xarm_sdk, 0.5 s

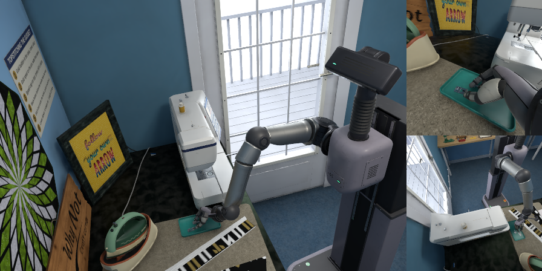R 617 -215 41, 65 -6 -76, -11 -99 -2, 5, tips 13 27 105, 13 52 105, 6 36 62, -8 34 56. Base. Camera 837 703 1127, -26 -78 -57, -92 37 -10
arm.set_servo_cartesian([616.7, -215.4, 41.5, -178.8, -40.7, -6.9])
arm.set_gripper_position(50)
arm.move_thumb(12.6, 26.7, 104.8)
arm.move_index(12.9, 51.8, 105.2)
arm.move_middle(5.6, 36.3, 62.1)
arm.move_ring(-8.3, 33.9, 55.6)
base.move(0.0, 0.0, 0.0)

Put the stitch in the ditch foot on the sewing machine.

arm.set_servo_cartesian([628.6, -217.0, 24.3, -178.4, -41.2, -6.6])
arm.set_gripper_position(52)
arm.move_thumb(12.6, 26.6, 104.8)
arm.move_index(12.8, 52.3, 105.7)
arm.move_middle(5.5, 36.3, 61.7)
arm.move_ring(-8.4, 34.1, 55.5)
